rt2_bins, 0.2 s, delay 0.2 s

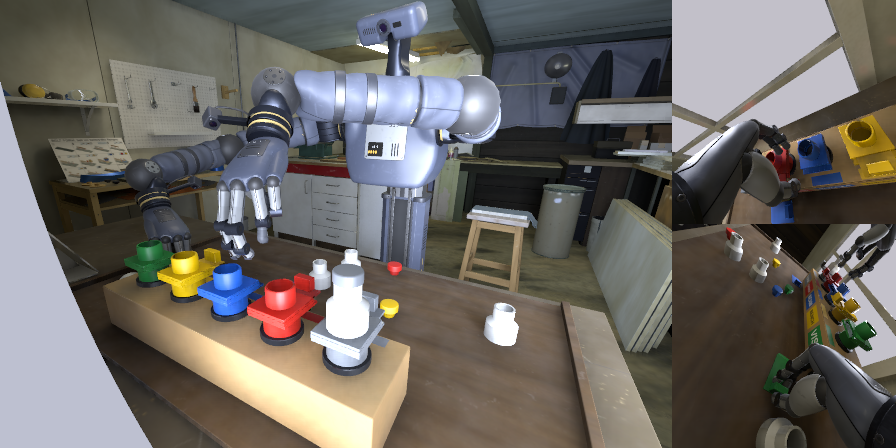R 614 -269 29, 0 0 -100, 23 97 0, 9, tips 15 32 126, 25 55 127, 6 56 126, -10 40 66, -21 39 60. L 702 53 180, 0 9 -100, -95 -32 -3, 45, tips 15 -16 124, 24 -76 125, 6 -76 125, -10 -41 62, -21 -40 56. Base. Camera 972 344 321, -82 -49 -29, -51 86 0

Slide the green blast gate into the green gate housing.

0 127 128 134 128 128 127 255 130 135 125 128 126 127 127 125 126 128 128 127 128 128 127 110 152 118 124 126 194 135 128 128 128 128 128 128 128 128 128 128 128 129 128 128 129 128 128 128
